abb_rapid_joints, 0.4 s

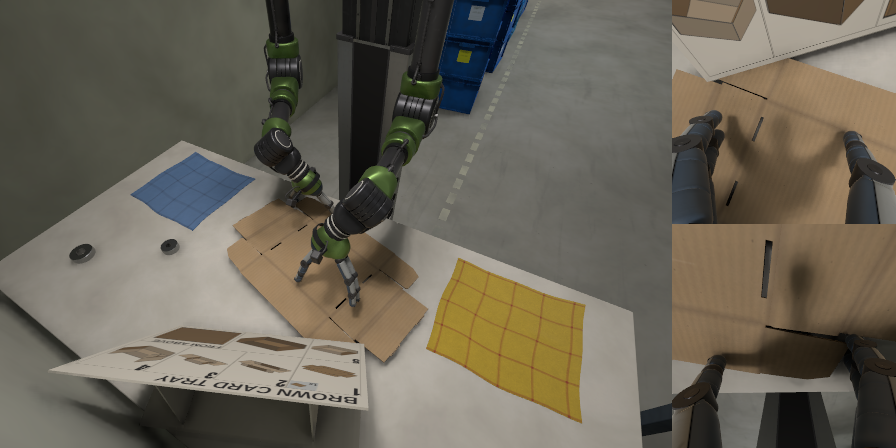R joints -34 -5 95 42 -78 116, 319 45 19, -17 2 -98, 11 -99 -4, 126, tips 0 -74 146, 12 74 147, -12 74 147. L joints 9 -3 97 37 -74 73, 538 242 57, 43 15 -89, 13 -99 -11, 126, tips 0 76 146, 12 -74 146, -12 -74 147. Torso joints 712. Base. Camera 818 469 693, -54 -37 -76, -55 83 -2
T_ROB_R: MoveAbsJ [-33.6,-5.2,94.6,42.3,-78.4,115.8], vmax, fine, tool0;
T_ROB_R: g_MoveTo 126.1;
T_ROB_R: Set_thumb [0.0,-74.3,145.9];
T_ROB_R: Set_index [11.5,73.8,146.8];
T_ROB_R: Set_middle [-11.5,73.7,146.6];
T_ROB_L: MoveAbsJ [9.2,-3.4,97.2,36.9,-74.2,73.0], vmax, fine, tool0;
T_ROB_L: g_MoveTo 126.1;
T_ROB_L: Set_thumb [0.0,75.6,145.6];
T_ROB_L: Set_index [11.5,-74.1,146.2];
T_ROB_L: Set_middle [-11.5,-73.8,147.0];
Set_torso [712.2];
Set_base [0.0,0.0,0.0];

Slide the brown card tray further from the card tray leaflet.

T_ROB_R: MoveAbsJ [-32.3,-4.4,92.7,44.6,-79.5,111.1], vmax, fine, tool0;
T_ROB_R: g_MoveTo 116.2;
T_ROB_R: Set_thumb [0.0,-74.3,144.9];
T_ROB_R: Set_index [11.5,58.9,151.6];
T_ROB_R: Set_middle [-11.5,73.7,147.2];
T_ROB_L: MoveAbsJ [10.0,-2.5,94.6,38.2,-75.4,69.2], vmax, fine, tool0;
T_ROB_L: Set_thumb [0.0,74.8,145.6];
T_ROB_L: Set_index [11.5,-73.7,146.4];
T_ROB_L: Set_middle [-11.5,-73.3,147.2];
